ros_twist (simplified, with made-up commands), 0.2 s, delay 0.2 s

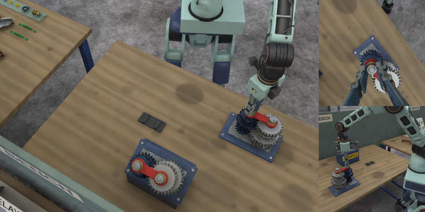R 520 157 184, 0 0 -100, -63 77 0, 23. Base. Camera 1111 -132 1131, -52 -3 -85, -6 100 0

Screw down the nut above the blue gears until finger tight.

twist: {linear: {x: 0.000, y: 0.000, z: 0.000}, angular: {x: 0.00, y: 0.00, z: -0.15}}
gripper: {position: 0.014}
cmd_vel: {linear: {x: 0.000, y: 0.000}, angular: {z: 0.00}}
